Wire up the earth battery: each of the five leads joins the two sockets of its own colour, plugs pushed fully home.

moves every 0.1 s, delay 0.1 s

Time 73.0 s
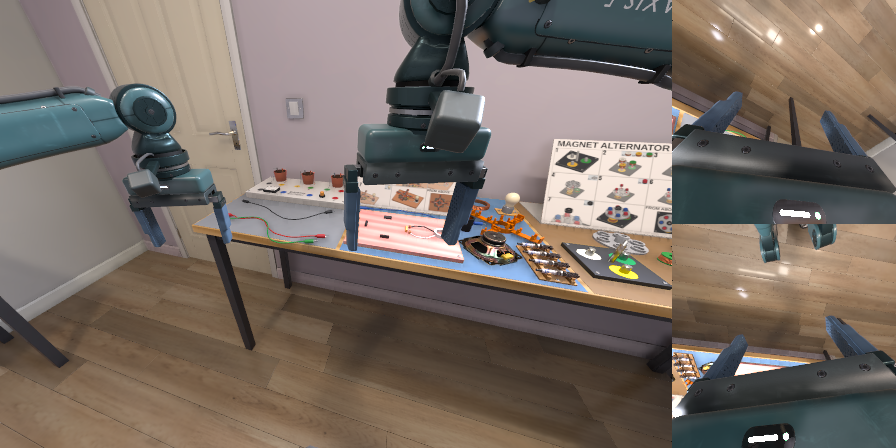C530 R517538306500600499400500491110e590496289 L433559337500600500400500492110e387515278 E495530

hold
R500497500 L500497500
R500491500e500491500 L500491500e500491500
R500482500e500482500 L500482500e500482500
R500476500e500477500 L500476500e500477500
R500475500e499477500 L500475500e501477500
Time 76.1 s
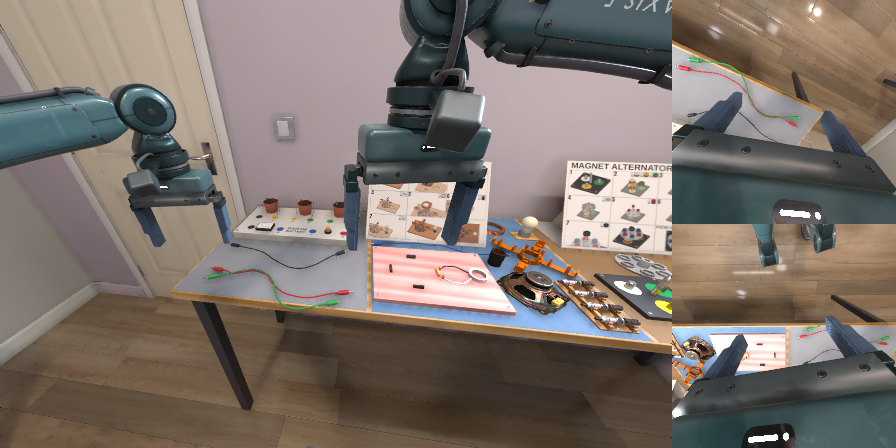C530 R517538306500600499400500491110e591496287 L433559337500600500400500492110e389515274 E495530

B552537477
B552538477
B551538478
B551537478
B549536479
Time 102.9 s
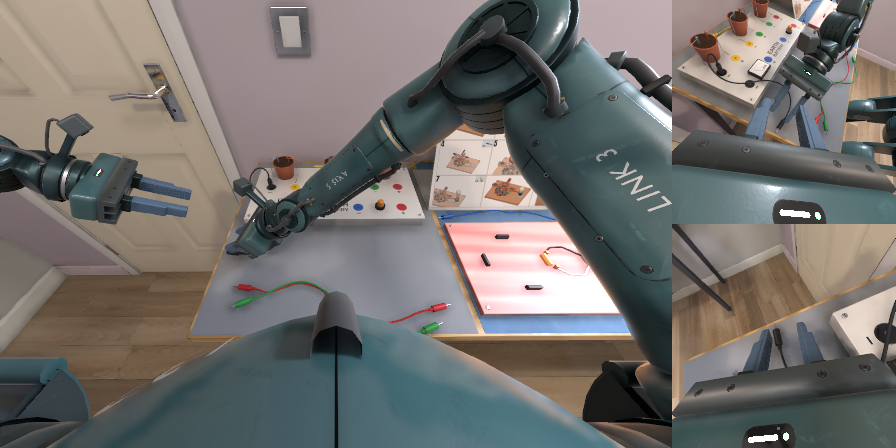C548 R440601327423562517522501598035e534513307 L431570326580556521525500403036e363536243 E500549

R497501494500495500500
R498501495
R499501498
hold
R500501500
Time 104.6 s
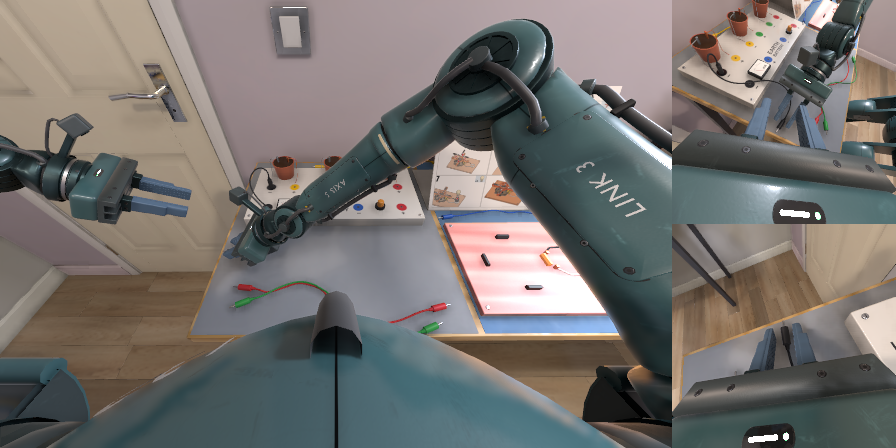C548 R438604324422562512516501599024e534518309 L431570326580556521525500403036e363536243 E500549

R500505500
R500505500
R500505500
R500505500
R500500500
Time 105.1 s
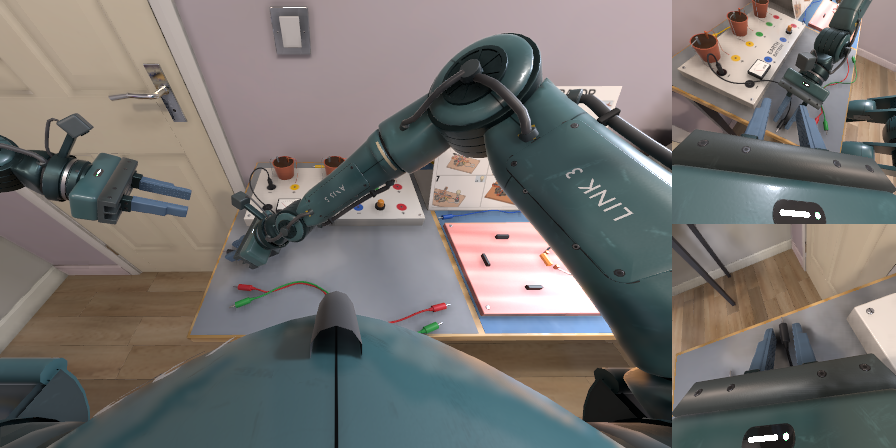C548 R438607324422562512515500599024e534520309 L431570326580556521525500403036e363536243 E500549

hold
hold
hold
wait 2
R500500500500500500475
hold
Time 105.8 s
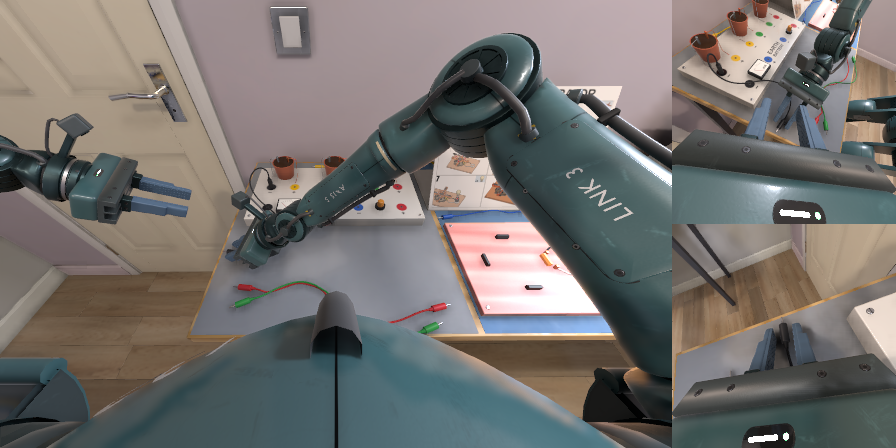C548 R438607324422562512516501599024e534520309 L431570326580556521525500403036e363536243 E500549

hold
hold
hold
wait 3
R500499500
R500498500
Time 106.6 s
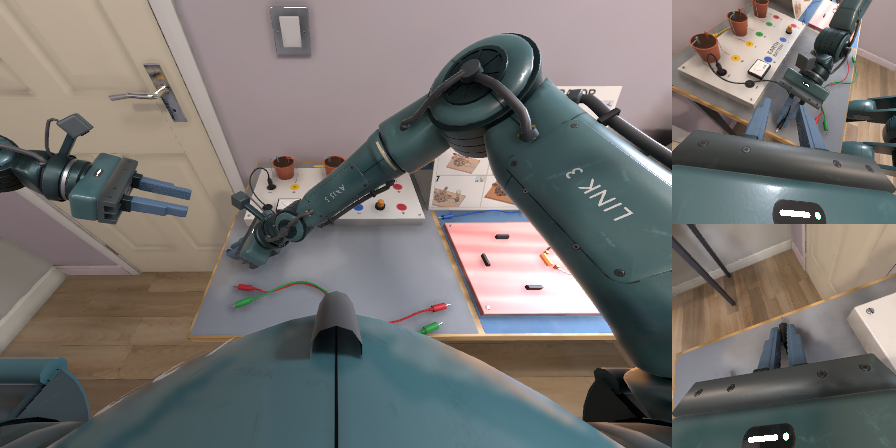C548 R438607324422562512516501599010e534520309 L431570326580556521525500403036e363536243 E500549

R500495500501499500500
R501491502503497497500
R502487504505494494500
R503482506509490490500
R505480510512487487500
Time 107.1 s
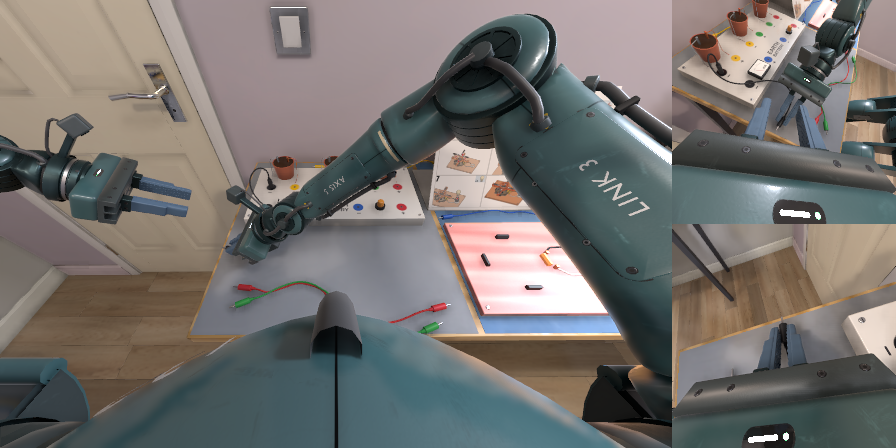C548 R438603325425565511511496599010e535516309 L431570326580556521525500403036e363536243 E500549

R506479512514484484500
R507480514515482482500
R508481516516482481500
R508483517516482481500
R508484517516482481500e492496496
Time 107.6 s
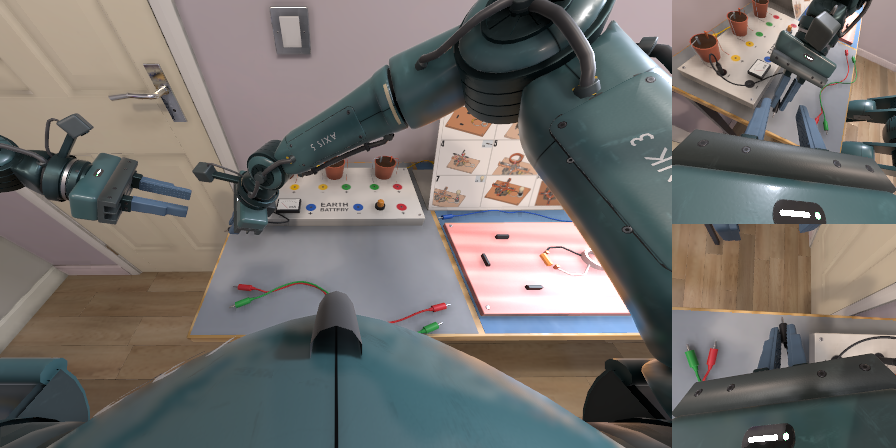C548 R442592332444582510476472593010e535509306 L431570326580556521525500403036e363536243 E500549

R509487517516482482500e492499497
R510489518516482482500e491502498
R509490518516482481500e489503497
R509492517516482481500e488503497
R509495517516482482500e490505498
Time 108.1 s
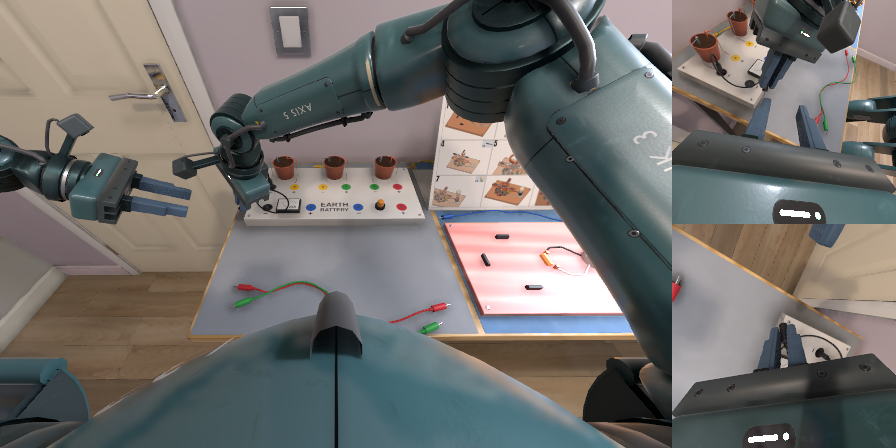C548 R447585341470593522436463567010e530508304 L431570326580556521525500403036e363536243 E500549

R509498517516482482500e490507499
R509500517516483482500e492509500
R507502515516482482500e493513502
R507506514516482481500e494515502
R507510512516483482500e494514502
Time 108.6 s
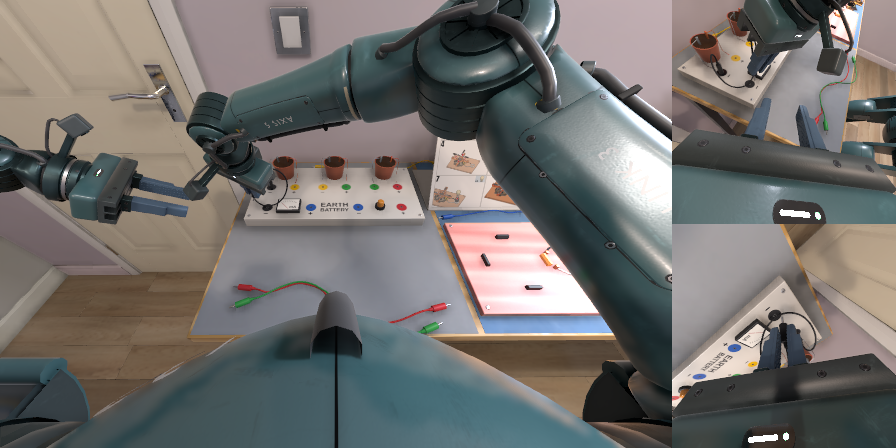C548 R451584350490590542408476530010e525513304 L431570326580556521525500403036e363536243 E500549

R505512510514485484500e496515502
R503512507511488488500e498514502
R502510504508491492500e500513503
R501507501504495495500e501512503
R501504501e501507502
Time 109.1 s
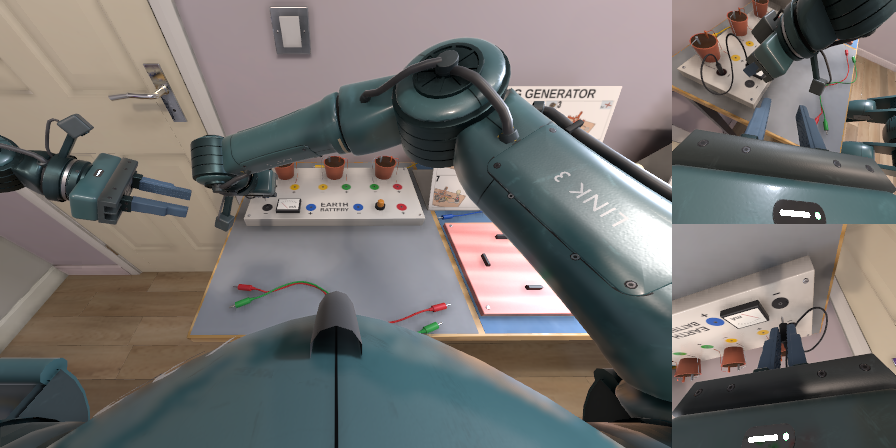C548 R454590355499579561400498502010e523521306 L431570326580556521525500403036e363536243 E500549

R501502501501500500500e501505502
R500500501501500500500e502503501
Re500501500
hold
hold
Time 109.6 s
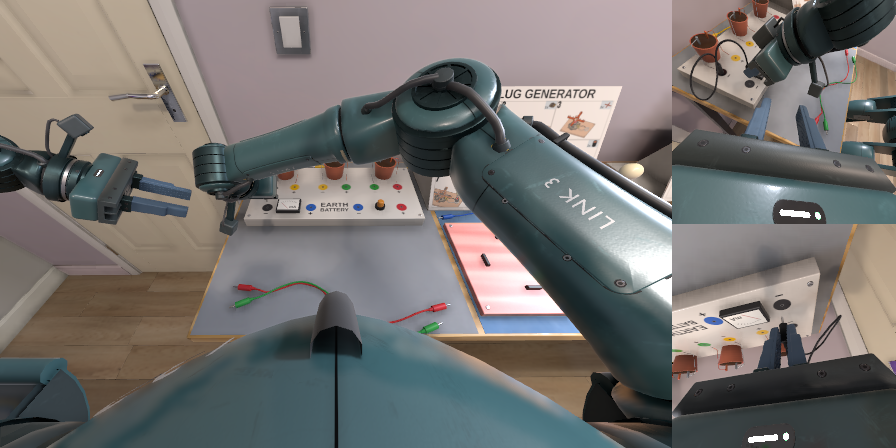C548 R454591355500578562400500500010e524523306 L431571326580556521525500403036e363536243 E500549

hold
hold
R500501499
R499502499
R498503498e499507501
R498504498e502510502
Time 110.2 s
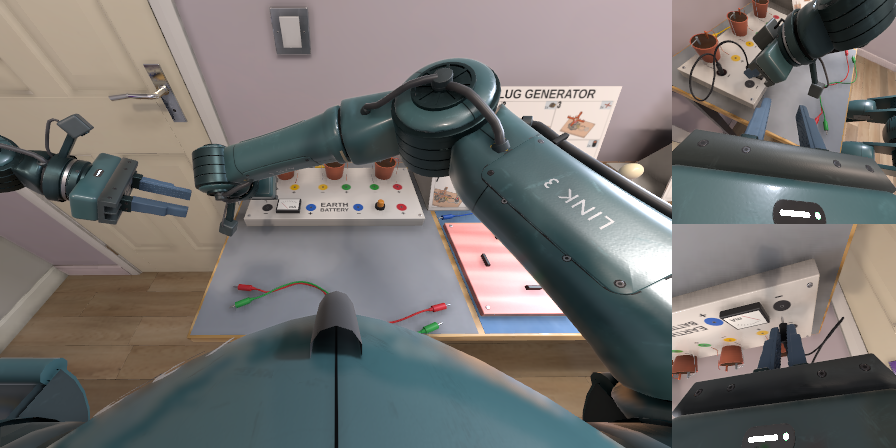C548 R454591355500578562400500500010e524523306 L431570326580556521525500403036e363536243 E500549

R499504498e502509502
R499505499e500504500
R499506499e499502499
R499505500e500504500
R500505500e500503500
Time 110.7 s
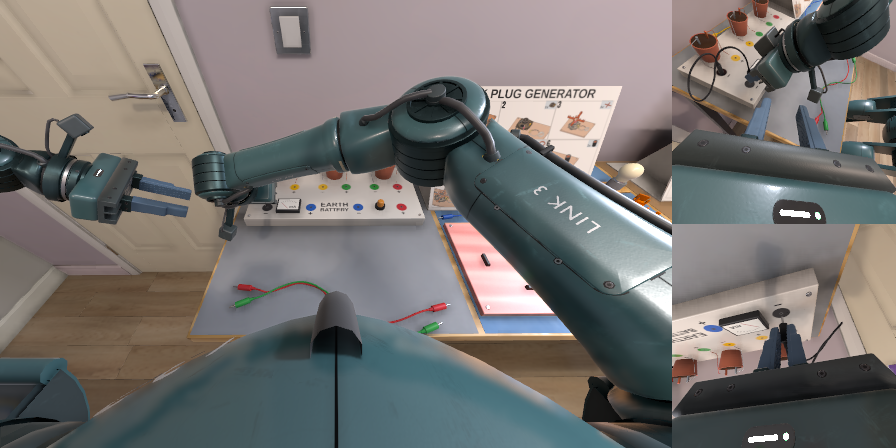C548 R453594354500578562400500500010e523527307 L431570326580556521525500403036e363536243 E500549

R501506500
R500506500
R500506500
R500508500
R500510499498500500500
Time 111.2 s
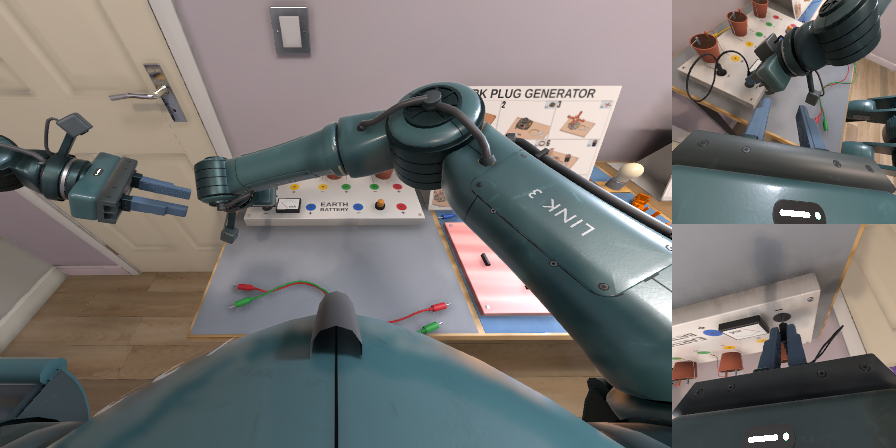C548 R453595354500578563400500500010e523528307 L431570326580556521525500403036e363536243 E500549

R500513499
R500515499496500500500
R500517498
R500520498495499499500
R500522497
